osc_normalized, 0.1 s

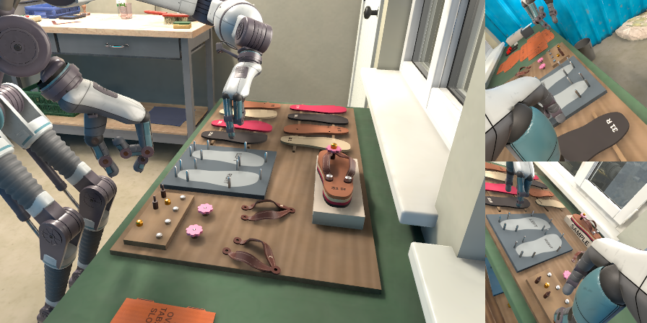R 533 -369 136, -1 0 -100, 85 53 0, 12, tips 22 35 153, 23 81 155, 8 55 93. L 634 39 59, 0 -1 -100, 0 100 -1, 49, tips 22 -11 154, 21 -105 155, 8 -54 93. Base. Camera 880 -910 464, -21 86 -47, 97 23 0

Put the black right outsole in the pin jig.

[0.000, 0.000, 0.000, 0.000, 0.000, 0.000, 0.80, 0.000, 0.000, 0.000, 0.000, 0.000, 0.000, 0.000, 0.000, 0.000, -0.001, 0.006, -0.014, 0.000, 0.000, 0.000, 0.18, 0.000, 0.000, 0.000, 0.000, 0.000, 0.000, 0.000, 0.000, 0.000, 0.000, 0.000, 0.000]
